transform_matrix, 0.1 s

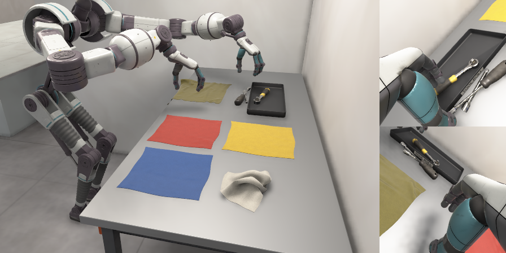R 700 -126 970, 1 1 -100, 99 13 1, 78, tips 22 10 153, 30 109 155, 6 108 154. L 952 148 983, 0 -1 -100, -92 38 0, 70, tips 22 -11 154, 30 -101 155, 6 -101 155. Base. Camera 1040 -1446 1435, -22 87 -44, 97 24 0
right matrix: -0.133 0.991 0.009 0.700 0.991 0.132 0.006 -0.126 0.004 0.010 -1.000 0.970; gripper: 0.078; thumb: 0.022 0.010 0.153; index: 0.030 0.109 0.155; middle: 0.006 0.108 0.154
left matrix: -0.383 -0.924 -0.001 0.952 -0.924 0.383 -0.008 0.148 0.008 -0.002 -1.000 0.983; gripper: 0.070; thumb: 0.022 -0.011 0.154; index: 0.030 -0.101 0.155; middle: 0.006 -0.101 0.155
base: 0.000 0.000 0.000

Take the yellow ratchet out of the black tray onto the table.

right matrix: -0.132 0.991 0.011 0.707 0.991 0.132 0.006 -0.133 0.005 0.011 -1.000 0.972; gripper: 0.069; thumb: 0.022 0.019 0.153; index: 0.030 0.104 0.155; middle: 0.006 0.106 0.154
left matrix: -0.351 -0.936 0.008 0.974 -0.936 0.351 -0.007 0.138 0.004 -0.010 -1.000 0.977; gripper: 0.061; thumb: 0.022 -0.018 0.153; index: 0.030 -0.093 0.154; middle: 0.006 -0.096 0.154
